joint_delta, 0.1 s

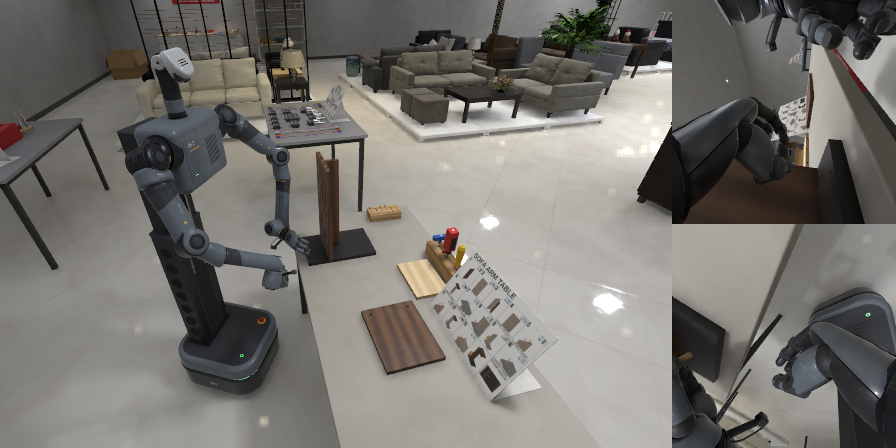R joints 24 20 -65 59 102 -46 73, 364 47 744, -33 94 -5, 8 -3 -100, 12, tips 17 32 124, 25 61 125, 6 61 125, -14 62 121. L joints 41 35 -124 66 -63 -76 111, 466 141 801, 85 19 -49, -43 79 -44, 0, tips 17 -36 107, 25 -54 109, 6 -44 68, -13 -41 60. Torso joints 821. Base. Camera 929 -1043 1799, -23 80 -56, 96 26 -1

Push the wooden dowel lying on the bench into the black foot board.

R500501500502500500501500t500500500i500500500m500500500r500500500 L488510495466429495478501t500498499i500502499m500500500r500500500 B500500500
